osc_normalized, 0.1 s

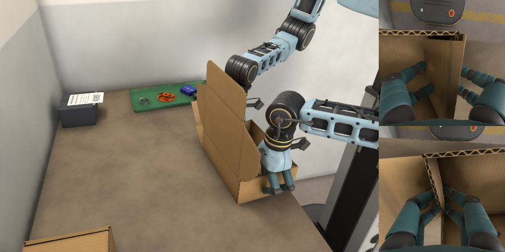R 389 -102 28, 11 0 -99, -5 100 0, 0, tips 19 -6 131, 19 7 131, -19 7 130, -19 -6 130. L 361 102 24, 3 -6 -100, -10 99 -7, 47, tips 19 28 114, 19 -36 128, -19 -22 109, -19 26 114. Base. Camera 666 579 554, -19 -81 -55, -97 23 -1

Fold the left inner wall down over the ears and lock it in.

[0.000, 0.000, 0.000, 0.000, 0.000, 0.000, 1.00, 0.000, 0.000, 0.000, 0.000, 0.000, 0.000, 0.000, 0.000, 0.000, 0.000, 0.000, 0.000, -0.002, 0.006, -0.007, 0.020, 0.007, 0.001, 0.28, 0.000, -0.005, -0.008, 0.000, 0.000, -0.007, 0.000, 0.000, 0.000, 0.000, 0.000, 0.000, 0.000, 0.000, 0.000]
